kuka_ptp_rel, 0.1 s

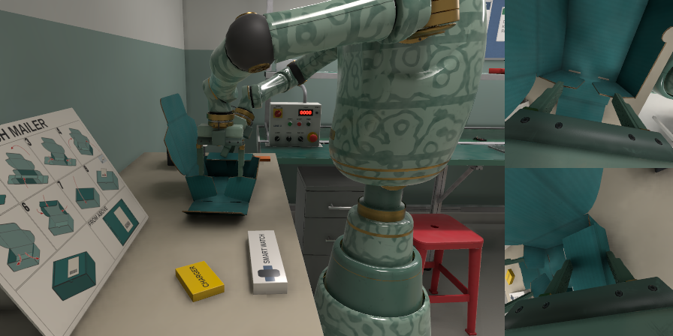R joints 52 55 -78 114 62 -57 87, 446 -177 80, 38 36 -85, -4 -91 -40, 63. L joints 83 16 -105 90 102 -86 11, 439 39 91, 1 0 -100, -100 3 -1, 91. Torso joints 384. Base. Camera 334 938 361, 2 -96 -28, -100 -3 1

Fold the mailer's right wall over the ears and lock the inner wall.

R: GRIP(62.7)
L: PTP_REL {A1 -0.28, A2 -0.12, A3 -0.04, A4 -0.30, A5 -0.26, A6 0.17, A7 -0.16}
L: GRIP(91.0)
